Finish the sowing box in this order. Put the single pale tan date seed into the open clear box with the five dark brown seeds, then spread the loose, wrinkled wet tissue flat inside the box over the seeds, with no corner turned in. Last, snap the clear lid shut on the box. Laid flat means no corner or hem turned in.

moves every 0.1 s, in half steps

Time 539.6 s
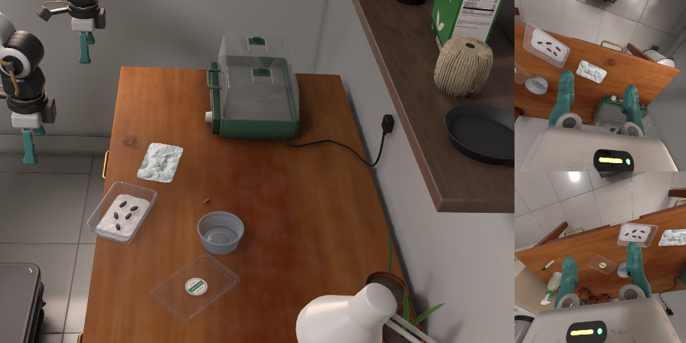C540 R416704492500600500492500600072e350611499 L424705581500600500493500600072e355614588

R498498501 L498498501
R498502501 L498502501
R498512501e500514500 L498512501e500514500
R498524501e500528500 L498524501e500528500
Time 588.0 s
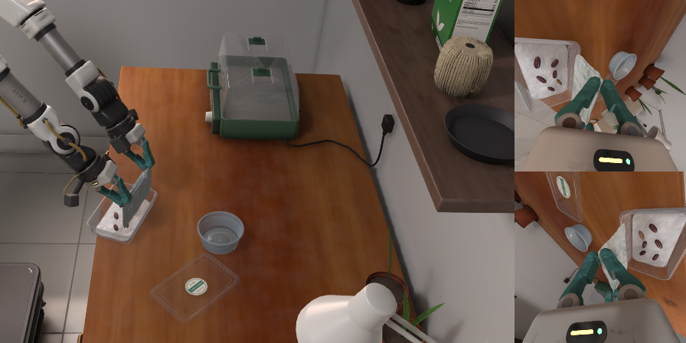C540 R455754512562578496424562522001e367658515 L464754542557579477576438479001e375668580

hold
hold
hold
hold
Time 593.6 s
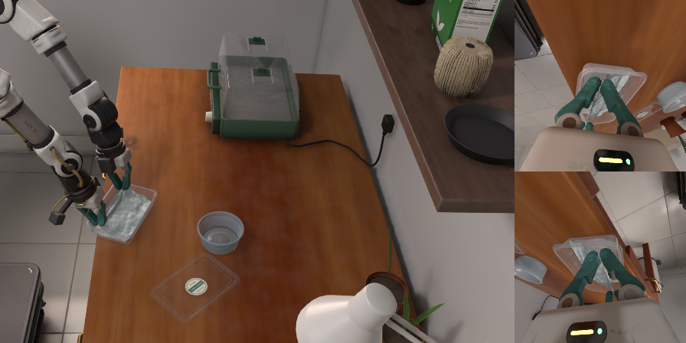C540 R438777516528596506407526526001e378664500 L447777547523597487593475474001e382675581

R497502503
L496498501501500502500
R499498502501500502500
R498498501
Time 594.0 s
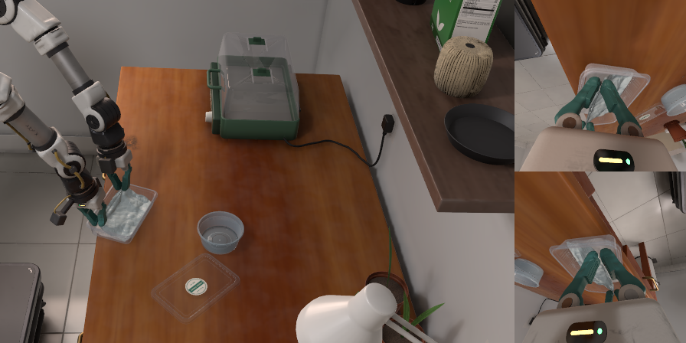C540 R438777517526596507406523526001e379665497 L446777547520597487594477474001e383676581

hold
hold
hold
hold
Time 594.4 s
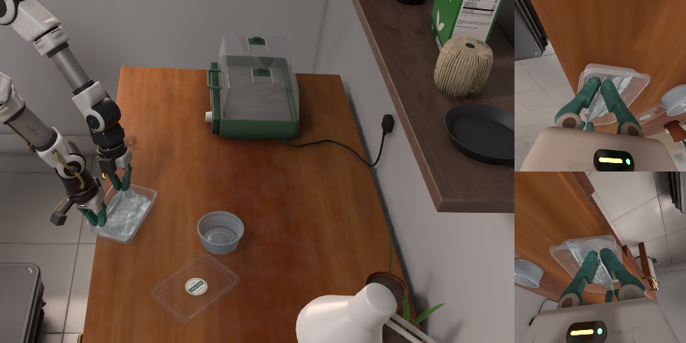C540 R438777516526596507406523526001e379665497 L447777547520597487594477474001e383676581

hold
hold
hold
hold
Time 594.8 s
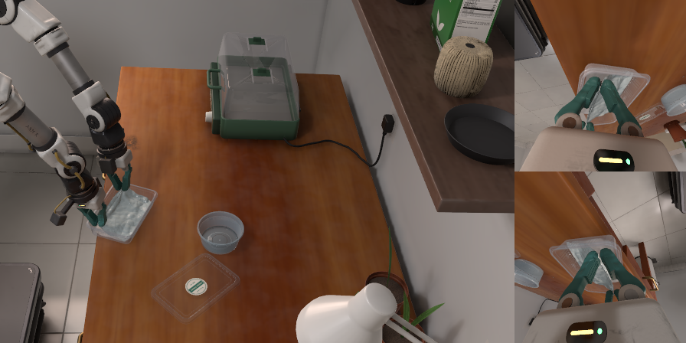C540 R438777516526596507406523526001e379665497 L447777547520597487594477474001e383676581

hold
hold
hold
hold
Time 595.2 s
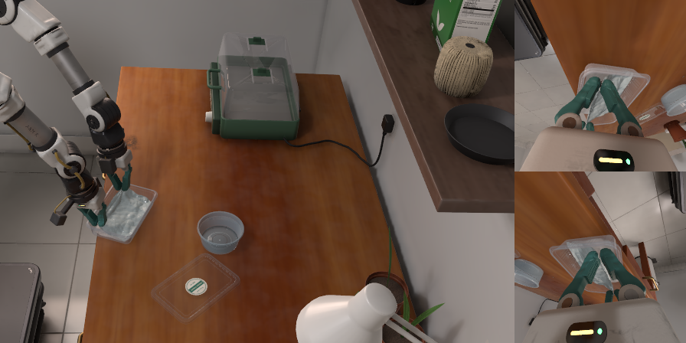C540 R438777516526596507406523526001e379665497 L447777547520597487594477474001e383676581

hold
hold
R498498501500500500511 L499498502500500500511
hold
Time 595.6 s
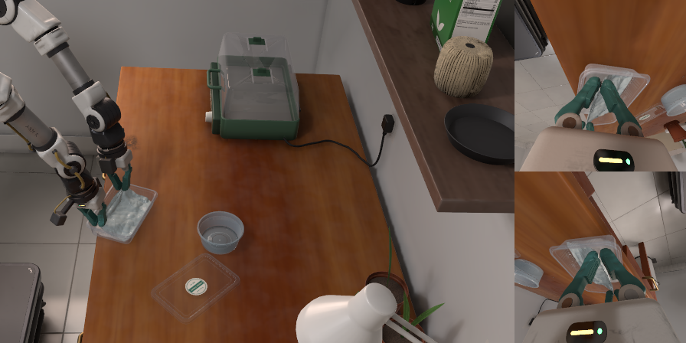C540 R438777516526596507406523526002e379665497 L447777547520597487594477474001e383676581

L498498501
hold
hold
hold
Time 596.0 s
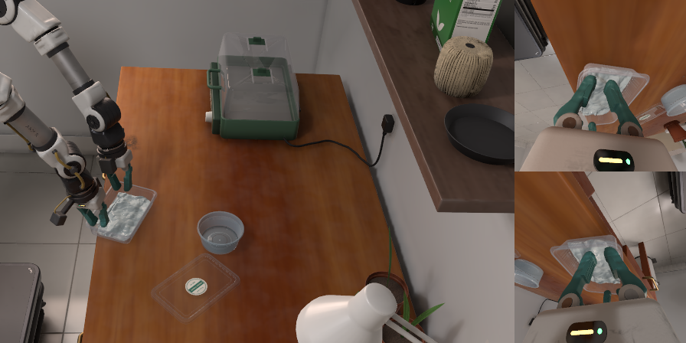C540 R438777516526596507406523526012e379665496 L447777547520597487594477474012e383676581

hold
R499474488 L504478507
R498452469 L510458516
R497448443 L523452533
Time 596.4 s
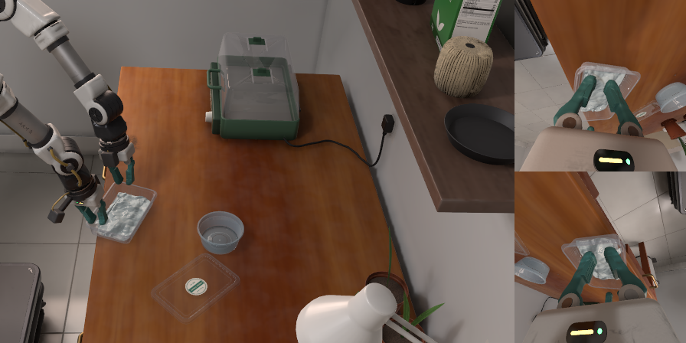C540 R438771512526596507406523526012e376662494 L448772549520597487594477474012e382674583

R499460426 L536460548
R499478444500500500500 L545468560
L545474560
R498498499 L529482540
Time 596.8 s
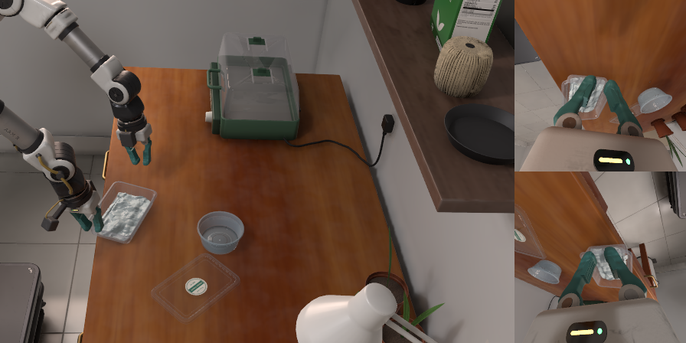C540 R438767503526596507406523526012e371660488 L458765560520597487594477474012e383675589

hold
hold
hold
hold
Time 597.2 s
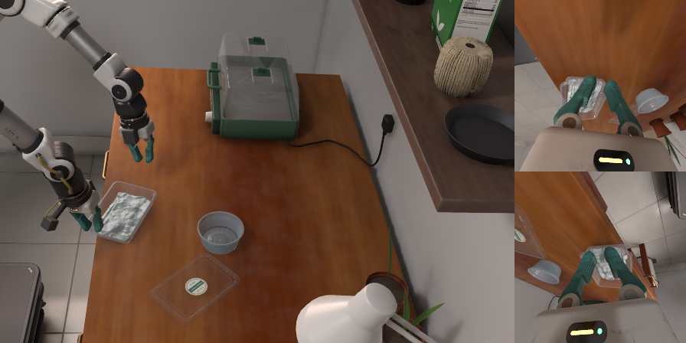C540 R438767503526596507406523526012e371660488 L458765561520597487594477474012e383675590

R510504522489504490500 L492504477498514494503
R522508542480506480500 L484508455495526491505
R525514553477506475500 L479510446495530491500
R522520552477506475500 L479510446495532491508
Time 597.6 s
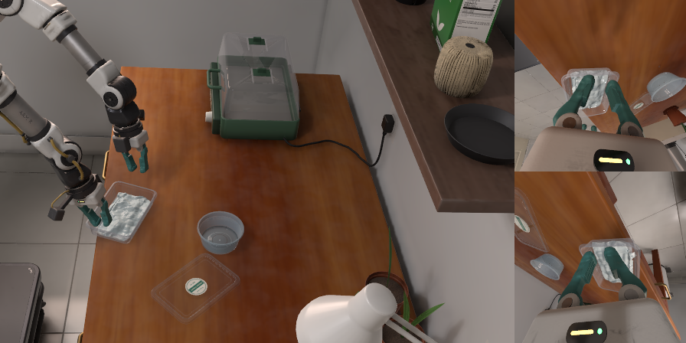C540 R442771511537593494411538526012e374660502 L455767552523596481586471458020e383675590

R517534539485504481500 L480520447495530491500
R510548522491502488500 L481532451495528491500
R504550507 L487546466497520495500
R501538502 L494556485
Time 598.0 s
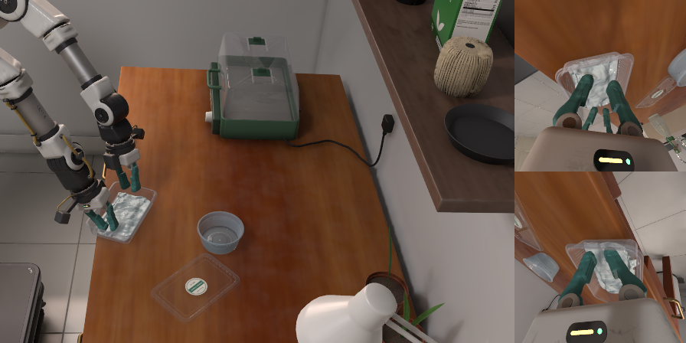C540 R444780515543589488414545525012e378667522 L452775544523594475577467445020e385678589

R500520500 L497550497499502498500
L498534499499500498500
L498516501
hold
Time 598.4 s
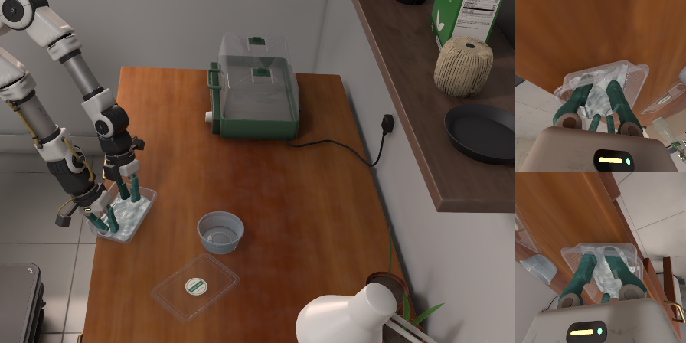C540 R444782515544589487414545525012e379670526 L452782543523594474576466445020e388682588

hold
L498498501
hold
hold
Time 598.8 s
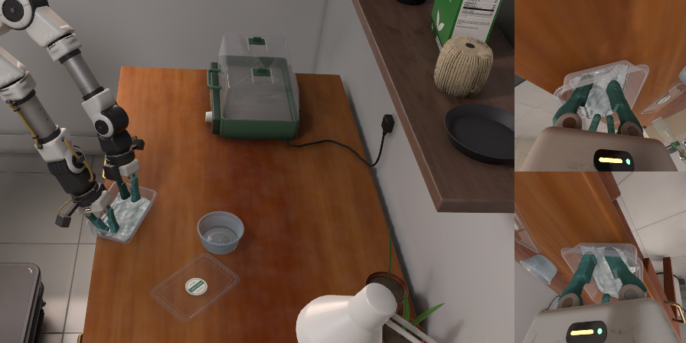C540 R444782515544589487414545525012e379670526 L452782543523594474576466445020e388682588

R504500499
R510500497
R511498495
R510498497
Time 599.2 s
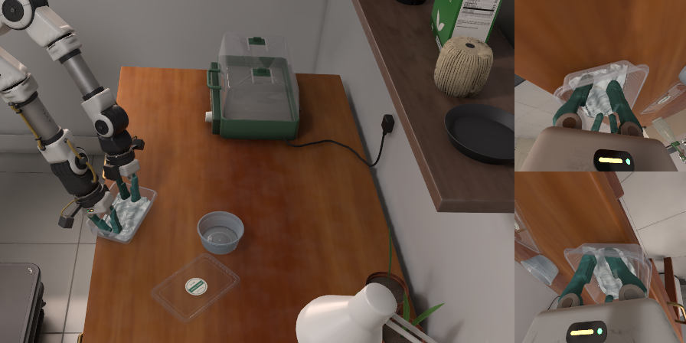C540 R446782514544589487414545525012e380670524 L452782543523594474576466445020e388682588

hold
hold
hold
R498496499505498509525
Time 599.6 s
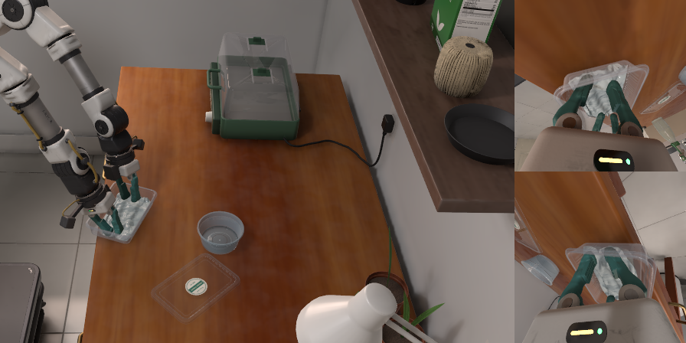C540 R447782514543589488414545524012e381670523 L452782543523594474576466445020e388682588

R499488498509498518500
R501480498515498525500
R496482501518496530500
R493490504521496532500
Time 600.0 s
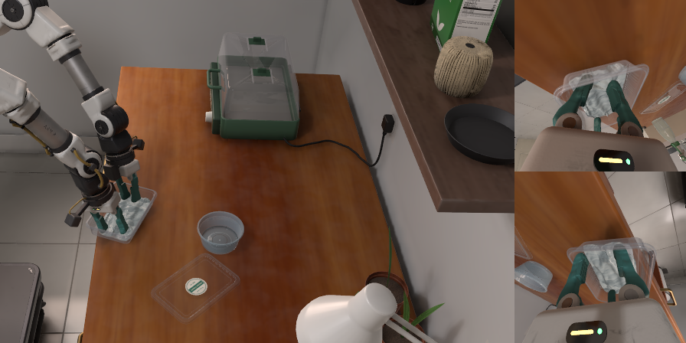C540 R446779514526597498407525527037e384669500 L452782543524594474576466445020e388682588

R489502505521498534500
R489510505519498532500
R494516502514498527500
R496516501509500518500
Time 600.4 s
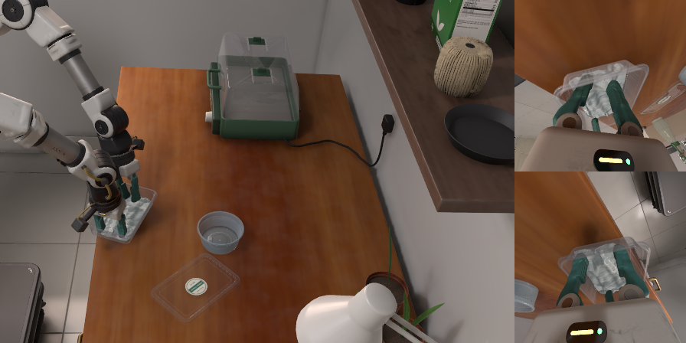C540 R445782515505599509404502527037e389676487 L452782543523594474576466445020e388682588

R498512501505500509500
R498506501501500504504
R498502501
hold
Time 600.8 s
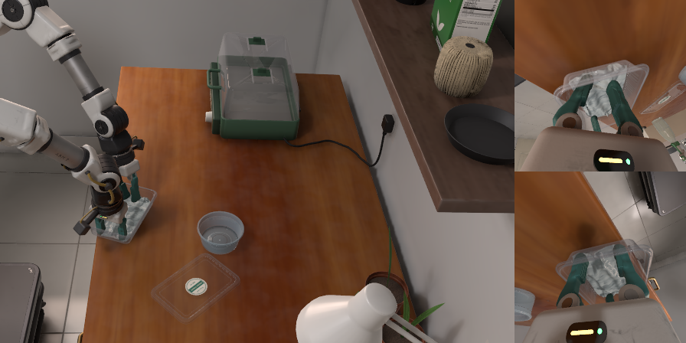C540 R445783515502599510404499527038e390679486 L452782543523594474576466445020e388682588

hold
hold
hold
R498500501500500500505
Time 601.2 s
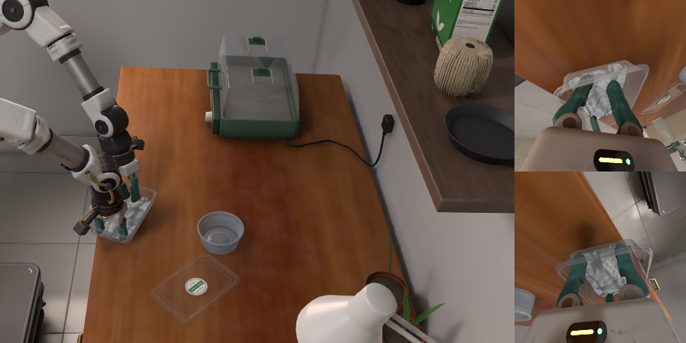C540 R445783515502599510404499527045e390679486 L452782543523594474576466445020e388682588

R496500501
R496500501500500500505
R494500502
R494500502500500500504
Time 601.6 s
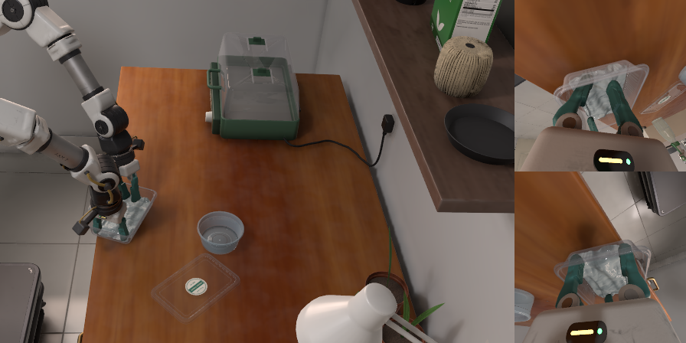C540 R444783515502599510404499527054e390678486 L452782543523594474576466445020e388682588

R495500503
hold
R496500501
R496500501
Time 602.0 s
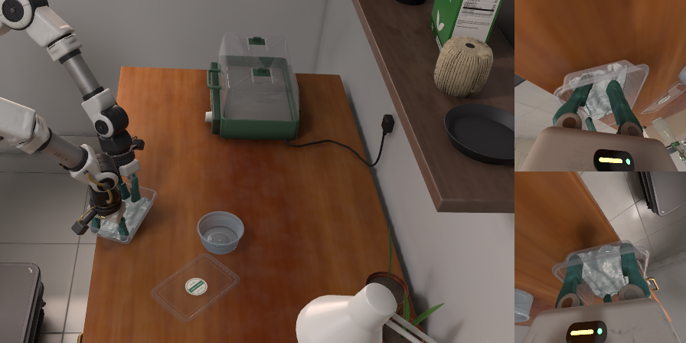C540 R444784515502599510404499527055e390678486 L452782543523594474576466445020e388682588

R496500501
hold
hold
R498490501494500502490
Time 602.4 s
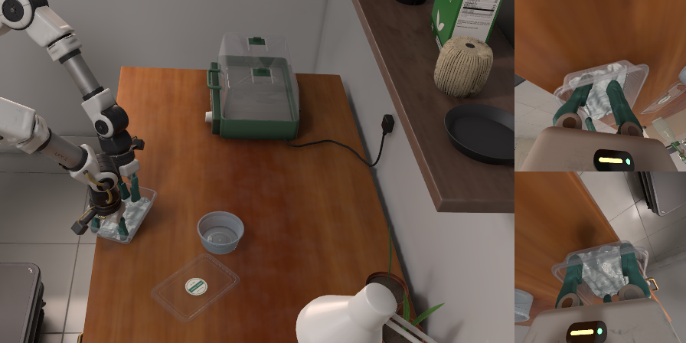C540 R444783515502599510404499527055e390678486 L452782543523594474576466445020e388682588

R500480500488500501490
R504482499490500501486
R508492498
R506506498
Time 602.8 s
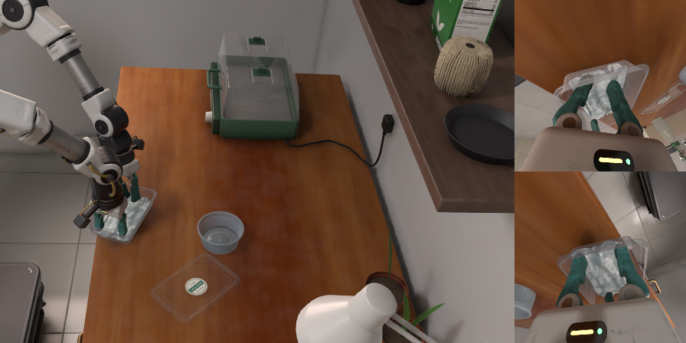C540 R445781515501600505404500527041e390677489 L452782543523594474576466445020e388682588

R502514499500500500504
R498512501
R498506501500500500508
R496502501
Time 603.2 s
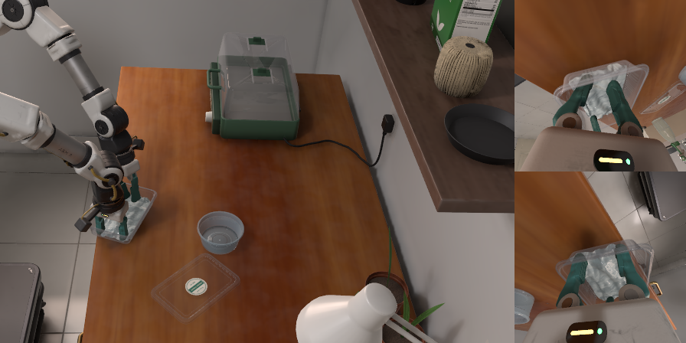C540 R445783514501600504404500527042e391678489 L452782543523594474576466445020e388682588

R494502502500500500512
R492502502
R492500502
R490500503
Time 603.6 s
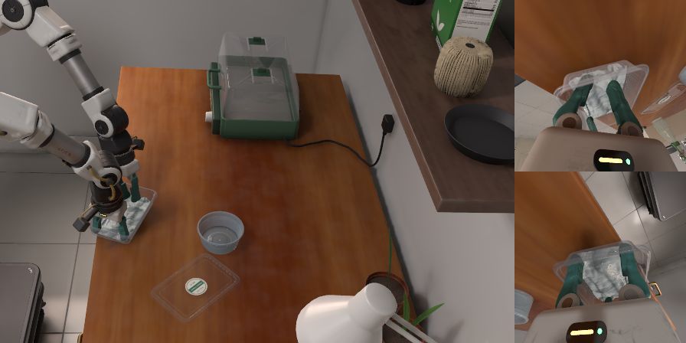C540 R444784515501600504404500527053e391678489 L452782543523594474576466445020e388682588

hold
R495500503
hold
hold
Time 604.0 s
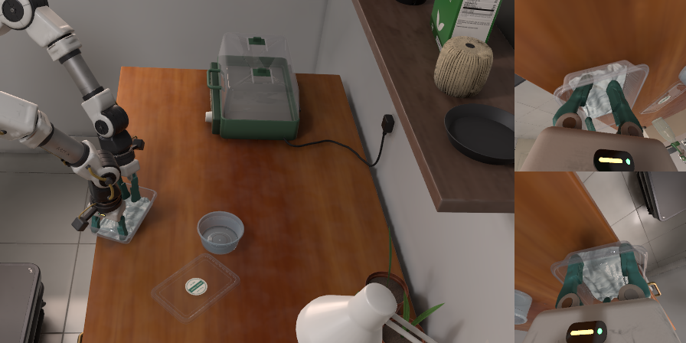C540 R443784515501600504404500527053e390678489 L452782543523594474576466445020e388682588

hold
R498482501499500498497 L498486501
R498460499498500494493 L498470501
R497438490496500486500 L499450504
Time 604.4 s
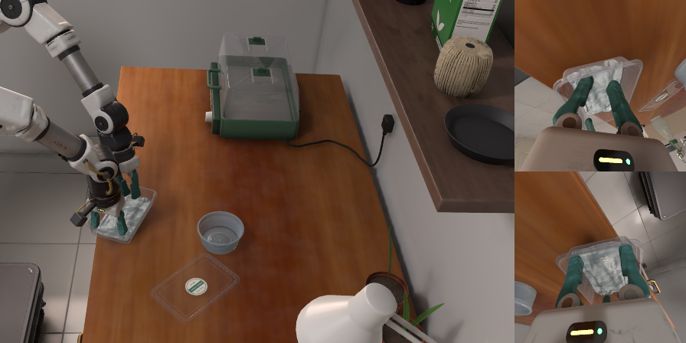C540 R443778515504600504404503527052e388675489 L452778543524594474576466445020e387681588

R494428477495500481492 L499442513500498500505
R490438447493500475500 L504450538500494500500
R484454424491500473500 L511464563500492500510
R487476443493500483500 L515478579500490500500
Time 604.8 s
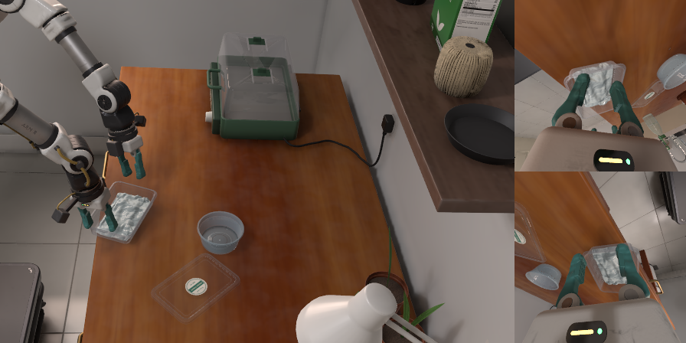C540 R441767503522598498406522527045e376663489 L454769553525594475579466449030e383675593

L515484579500490500500
L510492553500492500500
R499500502500500500500
R498498499
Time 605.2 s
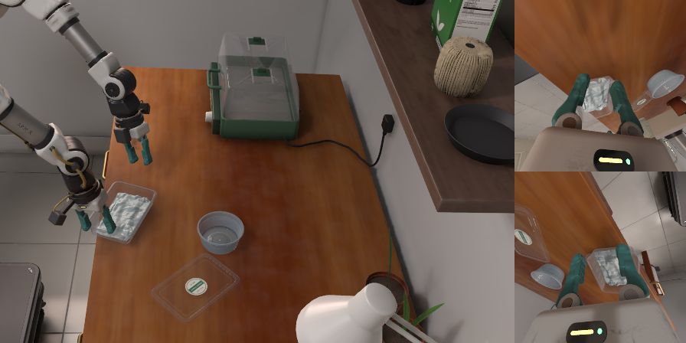C540 R441767502523597498406522527045e374662489 L456767561526594476581466452030e382674598

L496498499
hold
hold
R506504531512500507505 L494502479499494513507
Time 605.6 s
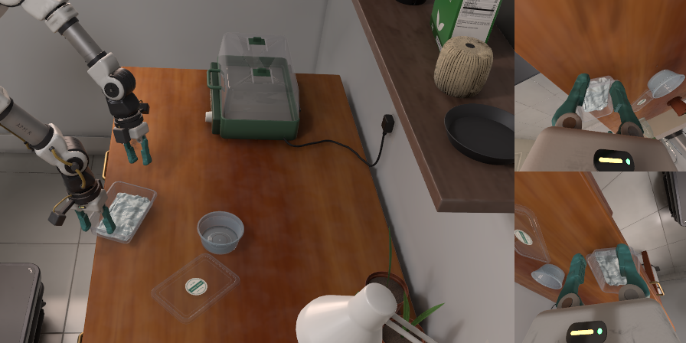C540 R441767503522597499406522527045e374662489 L455767561525594477582466453030e382674598

R515510562523498515509 L490506455498488523514
R518516574527498517500e543546468 L489508443497484528500
R518518574529496515512e545550467 L489506443496484530517
R514528567528498513500 L487506445496484530500
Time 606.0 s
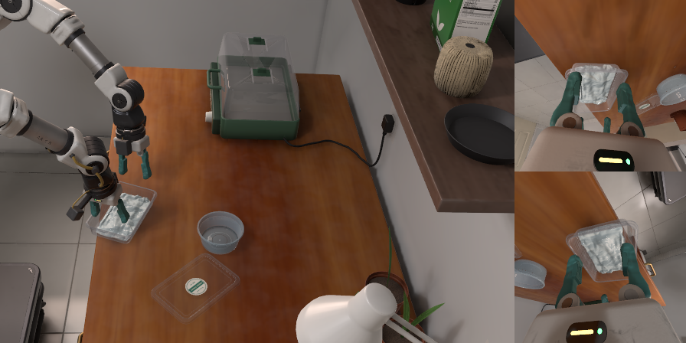C540 R445770517511598518404506528057e382670483 L453769550508597477592484463052e386679592

R512540559525498510500 L487512445495484528505
R507550542519498503500 L490524447495486526500
R505552526514500498500 L489536451494488522500
R501542512 L490548463491492513500
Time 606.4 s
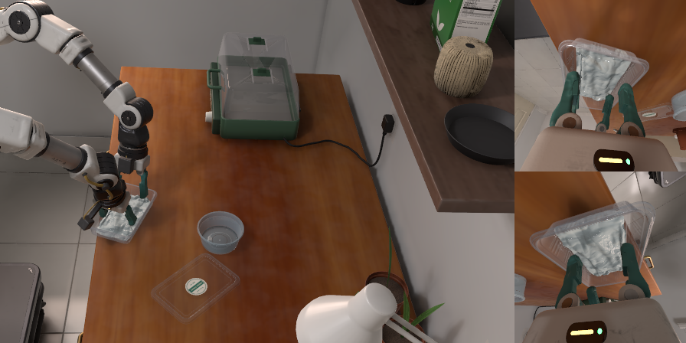C540 R447781525508595530404500528057e389680480 L451775539493596473596500473057e391689585

R499528504 L492554477489498505500
R496512501 L495542491
R496504501499500498506 L498526499496500501506
R498502501 L498512501
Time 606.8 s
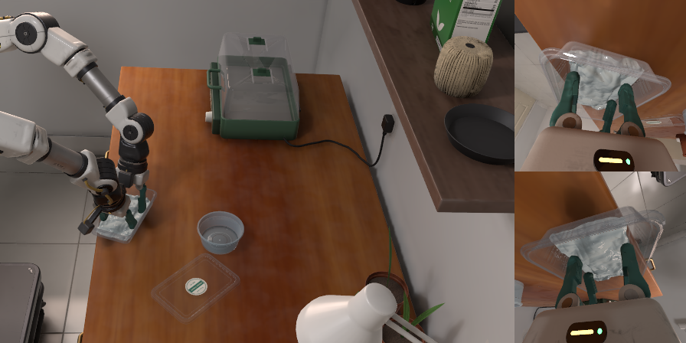C540 R447783525509595530404500528057e391682480 L451783537491595469596501473057e394696585

L499504502
hold
hold
hold
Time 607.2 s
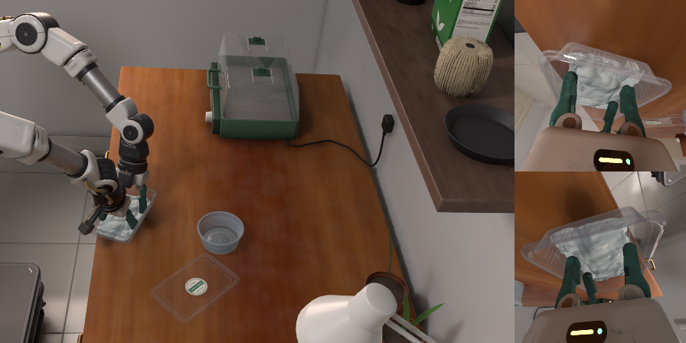C540 R447783525509595530404500528062e391682480 L451783537491595469596500473062e394696585

R498498501 L499498502501500498500
R498486499498500499500 L499486504
R497468495495500497500 L500468506505500495500e488472495
R494448487488500493500 L502448516509500487500e478450494
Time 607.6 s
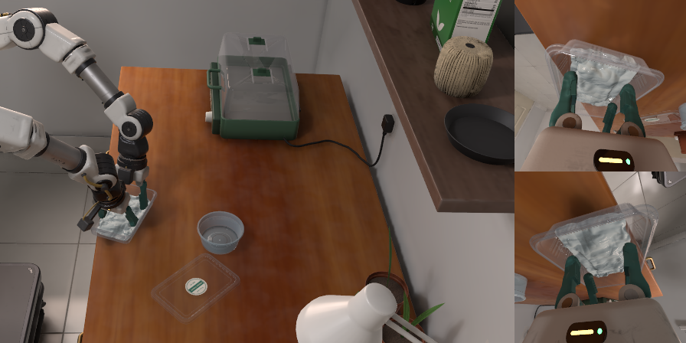C540 R447779524510595528404502528063e389680481 L451779538494596471596498473063e393693585

R489438474480500489500 L505436528511498480500
R483446453475502486500 L512446551512498476500
R479460431475502484500 L518460574511498472500
R477474415474502482500 L521472587511498472500
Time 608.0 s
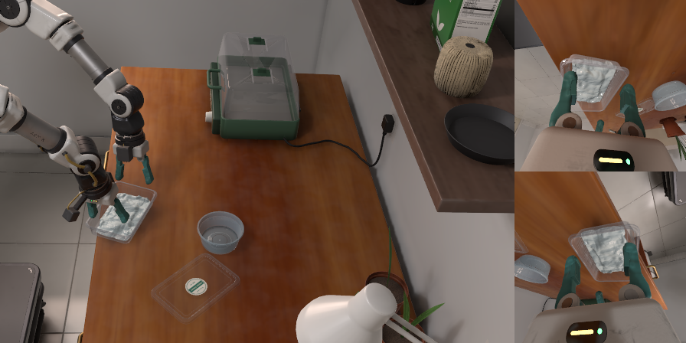C540 R444769513521597512405518527063e380667485 L454769549512597479595482474063e387680587

R478480417479502483500 L522478583510498475500
R485486444487502489500 L515488554508498483500
L504496522
R499500496
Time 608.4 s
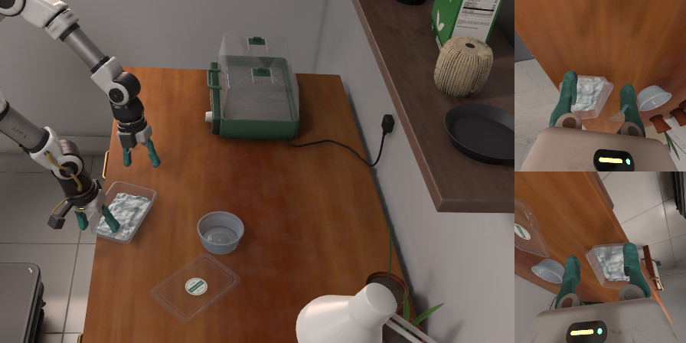C540 R441767503528596504407526526063e373662487 L457767559522596483593474474063e383675591

hold
hold
R509498495501516498500 L498496499496486501496
R522500490505530495500 L497494497492472502492
